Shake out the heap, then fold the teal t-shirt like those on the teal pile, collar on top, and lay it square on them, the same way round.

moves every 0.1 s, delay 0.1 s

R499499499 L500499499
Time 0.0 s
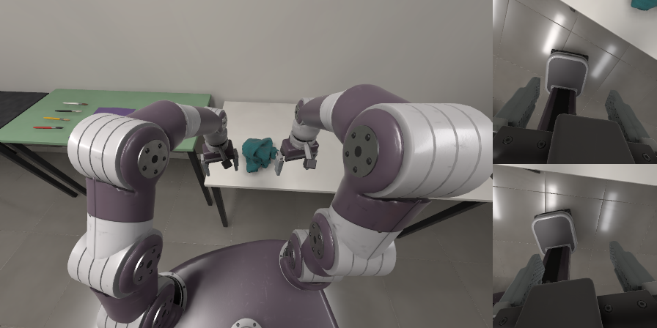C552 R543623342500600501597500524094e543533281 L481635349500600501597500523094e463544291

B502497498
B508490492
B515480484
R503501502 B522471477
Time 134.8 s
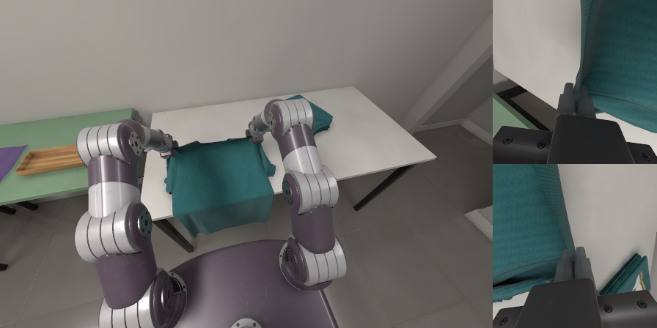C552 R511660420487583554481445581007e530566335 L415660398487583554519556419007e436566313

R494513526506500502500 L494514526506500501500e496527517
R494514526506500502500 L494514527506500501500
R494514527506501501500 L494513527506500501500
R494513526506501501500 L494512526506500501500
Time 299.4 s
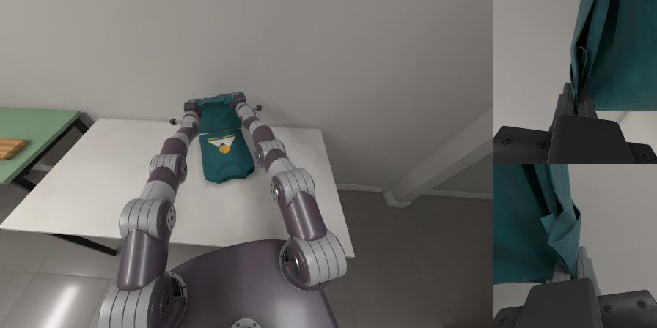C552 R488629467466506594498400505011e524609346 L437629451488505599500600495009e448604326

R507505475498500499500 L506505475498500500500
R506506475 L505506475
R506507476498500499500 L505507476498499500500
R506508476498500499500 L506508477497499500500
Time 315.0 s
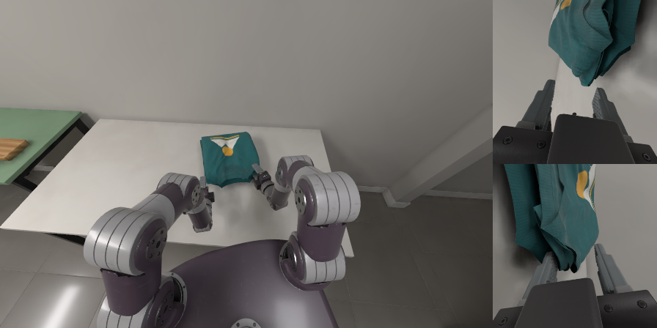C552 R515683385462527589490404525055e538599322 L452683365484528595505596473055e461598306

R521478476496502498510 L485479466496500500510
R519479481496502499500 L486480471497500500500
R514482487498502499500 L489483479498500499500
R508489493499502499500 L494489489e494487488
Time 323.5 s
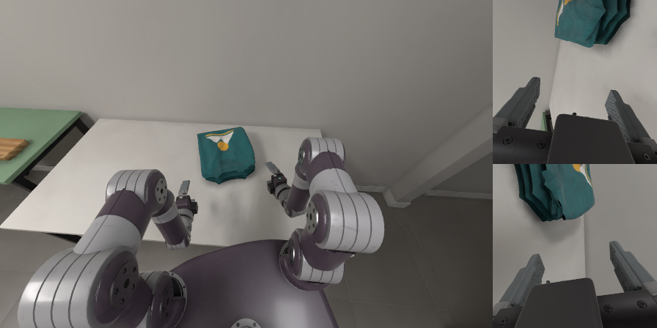C552 R530668371470535589489406533094e547579318 L441668346487535593505594466094e449579295

L497498499
hold
hold
hold
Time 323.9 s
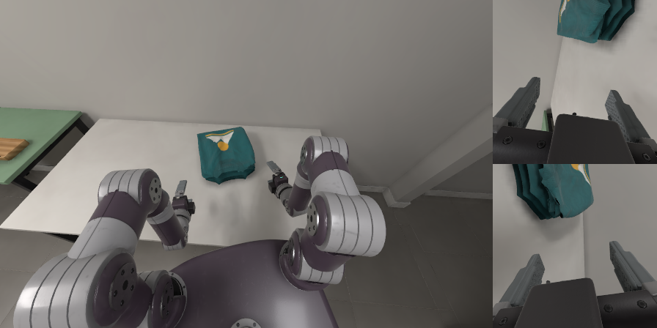C552 R531666371471535589489406533094e548578318 L440667346486534593505594466094e447579295

hold
hold
hold
hold
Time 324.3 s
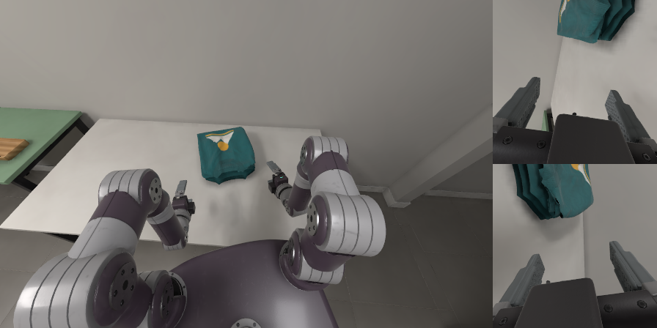C552 R531667371471535589489406533094e548578318 L440667346486534593505594466094e447579295

hold
hold
hold
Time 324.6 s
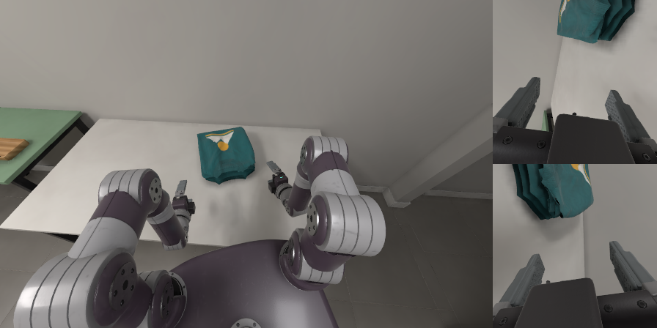C552 R531667371471535589489406533094e548578318 L440667346486534593505594466094e447579295

hold
hold
hold
hold
L500499499
done
